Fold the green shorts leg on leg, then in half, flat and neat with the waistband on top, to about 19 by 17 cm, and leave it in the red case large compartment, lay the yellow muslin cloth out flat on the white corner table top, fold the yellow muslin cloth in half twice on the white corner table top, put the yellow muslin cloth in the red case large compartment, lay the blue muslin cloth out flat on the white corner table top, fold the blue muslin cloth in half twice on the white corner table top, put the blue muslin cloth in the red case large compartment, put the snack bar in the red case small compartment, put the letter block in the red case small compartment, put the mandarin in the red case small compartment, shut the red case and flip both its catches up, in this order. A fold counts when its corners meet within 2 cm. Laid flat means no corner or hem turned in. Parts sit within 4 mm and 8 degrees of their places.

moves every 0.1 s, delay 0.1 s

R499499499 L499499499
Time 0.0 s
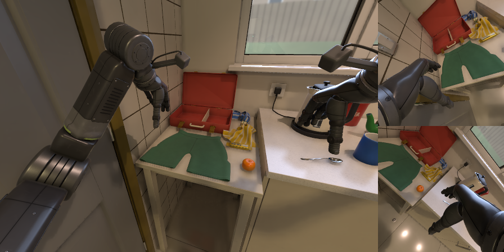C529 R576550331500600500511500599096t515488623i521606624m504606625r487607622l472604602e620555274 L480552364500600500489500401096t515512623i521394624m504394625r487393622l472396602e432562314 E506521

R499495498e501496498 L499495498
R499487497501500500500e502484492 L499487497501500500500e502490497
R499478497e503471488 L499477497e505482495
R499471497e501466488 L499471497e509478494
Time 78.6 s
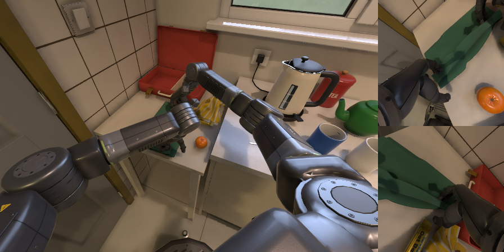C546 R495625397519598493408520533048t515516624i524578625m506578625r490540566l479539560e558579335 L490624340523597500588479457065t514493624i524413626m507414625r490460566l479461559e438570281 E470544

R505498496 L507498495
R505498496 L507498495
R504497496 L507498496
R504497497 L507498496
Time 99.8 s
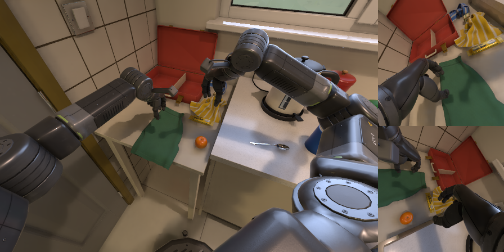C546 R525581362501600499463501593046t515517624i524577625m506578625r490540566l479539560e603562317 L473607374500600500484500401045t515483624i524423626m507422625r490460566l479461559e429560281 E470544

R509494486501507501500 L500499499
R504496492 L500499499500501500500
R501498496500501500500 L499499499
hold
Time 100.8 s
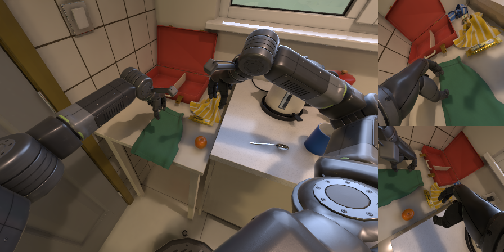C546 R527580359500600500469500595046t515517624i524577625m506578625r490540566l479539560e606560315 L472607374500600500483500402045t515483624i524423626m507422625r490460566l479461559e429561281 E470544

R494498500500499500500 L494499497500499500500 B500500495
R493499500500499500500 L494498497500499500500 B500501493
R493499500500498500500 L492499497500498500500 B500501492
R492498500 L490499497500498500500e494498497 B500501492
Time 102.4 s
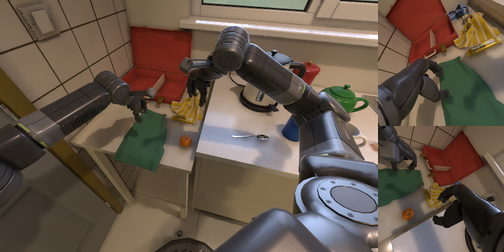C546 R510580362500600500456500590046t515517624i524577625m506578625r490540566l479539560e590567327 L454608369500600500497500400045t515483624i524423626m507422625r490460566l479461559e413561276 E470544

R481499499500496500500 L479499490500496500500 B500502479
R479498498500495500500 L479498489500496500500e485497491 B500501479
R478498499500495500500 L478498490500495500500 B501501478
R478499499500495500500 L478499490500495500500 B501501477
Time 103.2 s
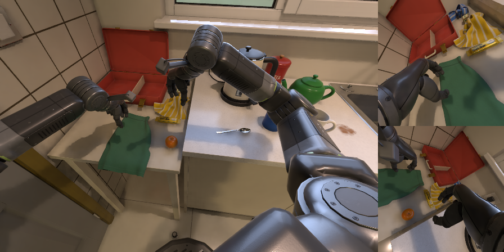C546 R492580361500600500446500584046t515517624i524577625m506578625r490540566l479539560e574569331 L436607362500600500508500400045t515483624i524423626m507422625r490460566l479461559e398560268 E470544

R477499496500495500500 L477499486500495500500 B501501475
R477499497500495501500 L477499486500495500500e485497487 B501501475
R476499496500495501500 L477499485500494500500 B500502476
R476498494501495500500 L477498484500494500500 B500502475
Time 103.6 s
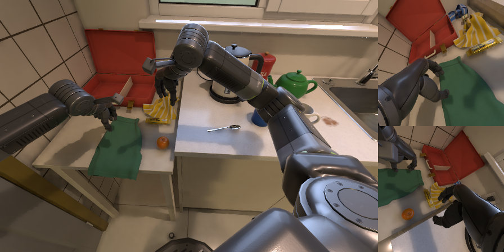C546 R482581362500600499439500579046t515517624i524577625m506578625r490540566l479539560e566570336 L425608357500600500517500401045t515483624i524423626m507422625r490460566l479461559e392560262 E470544

R476498493501494500500 L477498483500495500500 B500502475
R476499494500494500500 L477499483500495500500 B500502474
R476499494500495500500 L478499484500495500500 B501501475
R476499493500495500500 L479499484500495500500 B501501475
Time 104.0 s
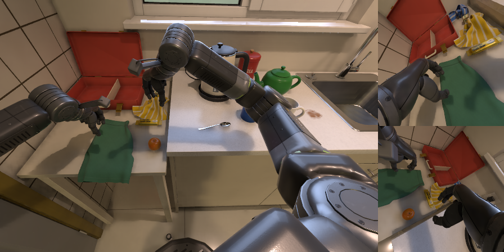C546 R472580360500600500433500574046t515517624i524577625m506578625r490540566l479539560e558570338 L416608351500600500524500403045t515483624i524423626m507422625r490460566l479461559e386561256 E470544

R477499493500494500500 L479499484499494500500 B501502475
R478499493500494500500 L480499482499494500500e488497483 B500502475
R478498492501495501500 L480499481500495500500e488496483 B500501476
R478498491500495501500 L481499481500495500500 B500501476
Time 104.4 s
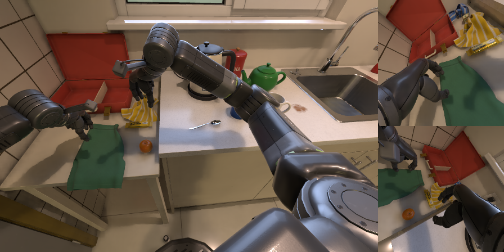C546 R463580358500600500427500569046t515517624i524577625m506578625r490540566l479539560e550570338 L408608344500600500532500405045t515483624i524423626m507422625r490460566l479461559e381560249 E470544

R479499491500495500500 L482499483500495500500 B501502476
R479499492500495500500 L482499483500495500500 B501502476
R479499492501495500500 L482499482500495500500 B500502476
R480499491500495500500 L483499482500495500500 B500501477
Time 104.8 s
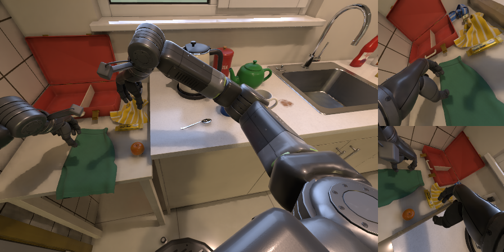C546 R456583357500600500422500563046t515517624i524577625m506578625r490540566l479539560e545572341 L402611340500600500539500408045t515483624i524423626m507422625r490460566l479461559e380563244 E470544

R482499490500495500500 L485498482500495500500 B501501478
R483499491500496501500 L485498483500495500500 B501501479
R483499492500496501500 L486499484500496500500 B500501479
R483499491500496500500 L486499483500496500500 B500501480
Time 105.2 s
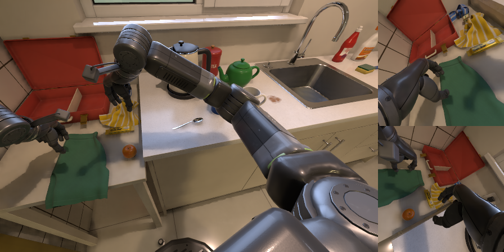C546 R449583354500600500418500558046t515517624i524577625m506578625r490540566l479539560e538571340 L396610333500600500545500411045t515483624i524423626m507422625r490460566l479461559e376563237 E470544

R485498491500496500500 L488499483499496500500e494496485 B500502480
R485499491500496500500 L488499484499496500500 B500502481
R486499491500496500500 L489499485500496500500 B500501482
R487499491501496500500 L490499485500496500500 B501501484
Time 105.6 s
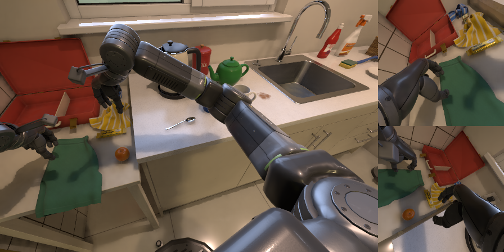C548 R440583344501600499415501553046t515517624i524577625m506578625r490540566l479539560e530570334 L388610321500600500550500414045t515483624i524423626m507422625r490460566l479461559e372562225 E470544

R488499493501496501500 L491498486500497500500 B501501484
R488499493500497501500 L491498487500497500500 B500501484
R490499493500497500500 L492499487500497500500 B500501486
R491498492500497500500 L494499488500497500500 B500501487
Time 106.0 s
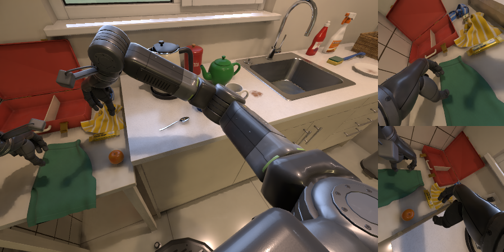C546 R433581349500600500413500549046t515517624i524577625m506578625r490540566l479539560e524568340 L382608323500600500554500416045t515483624i524423626m507422625r490460566l479461559e368560228 E470544

R492499493 L493499489500497500500 B500501488
R492499494500498501500e494496499 L495499490500498500500 B500501489
R493499495500498501500 L495499491500498501500 B501500490
R495499495500498500500 L496499492500498501500 B500500491
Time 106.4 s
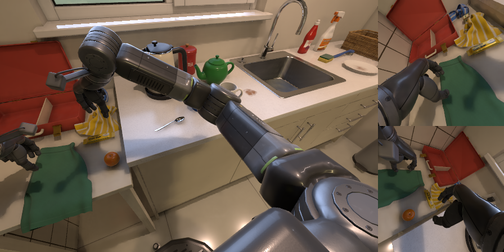C546 R428580347500600500411500546046t515517624i524577625m506578625r490540566l479539560e521567340 L379608319500600500557500418045t515483624i524423626m507422625r490460566l479461559e367560224 E470544

R496499496500498500500 L497499493499498500500 B500500492
R496499496 L498498493 B500501493
R497498496500499500500 L498498494500499500500 B500501494
R498499497500499500500 L499499496 B500500495
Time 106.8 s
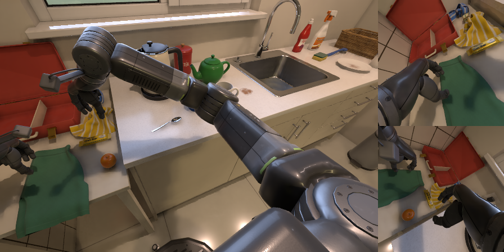C546 R426580345500600500410500544046t515517624i524577625m506578625r490540566l479539560e518566339 L377608316500600500559500419045t515483624i524423626m507422625r490460566l479461559e366560221 E470544

R499499498 L499499497500499500500 B500500497
R500499499 L501498498 B500500498
hold
hold
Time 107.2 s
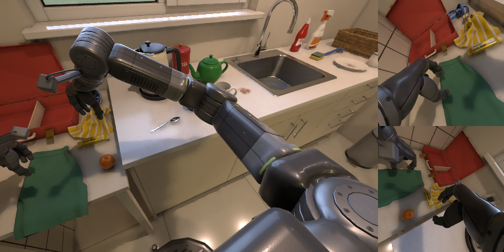C546 R425580344500600500410500543046t515517624i524577625m506578625r490540566l479539560e518566339 L376608315500600500560500420045t515483624i524423626m507422625r490460566l479461559e367560220 E470544

hold
Le501504502
Le502515501
Le503525501
Le505530502
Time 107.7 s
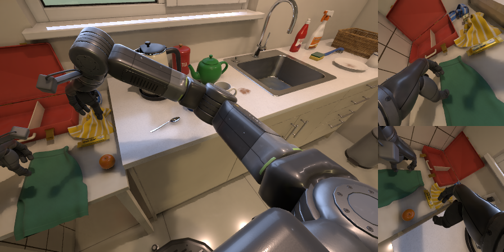C546 R425581344500600500410500543046t515517624i524577625m506578625r490540566l479539560e518566339 L376608315500600500560500420045t515483624i524423626m507422625r490460566l479461559e367565219 E470544

Le506531503
Le508531504
Le510533505
Le512532507
